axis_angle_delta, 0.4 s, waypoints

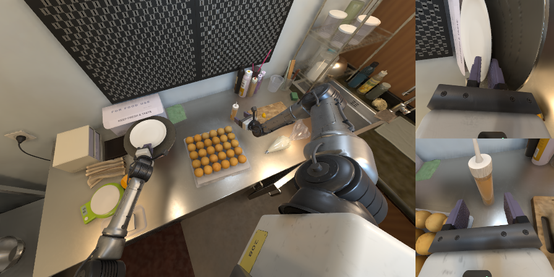R 379 -637 912, 89 -32 -32, -34 -94 0, 70. L 636 -108 987, 68 -57 -47, -36 30 -88, 17. Base. Head -52 61. Camera 200 -52 1641, 30 -39 -87, -79 -61 0

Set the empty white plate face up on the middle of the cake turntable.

right position: 1.0 -0.4 -0.5; gripper: 6.5
left position: -0.9 0.8 0.2; rotation: -0.26 -0.96 0.05 0.2; gripper: 1.7
base: 0.0 0.0 0.0
head: 0.2 0.0
